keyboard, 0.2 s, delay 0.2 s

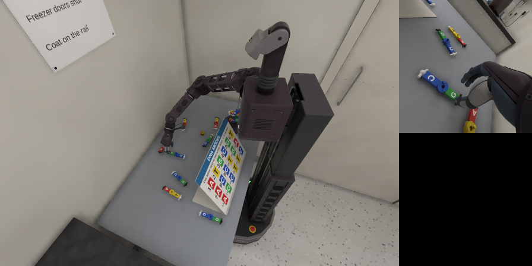R -224 936 683, 0 100 0, -34 0 -94, 31, tips 12 18 105, 20 61 105, 6 61 105, -9 34 55, -18 33 50. Base. Camera 1752, -3 76 65, 100 5 0

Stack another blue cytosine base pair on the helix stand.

> f13
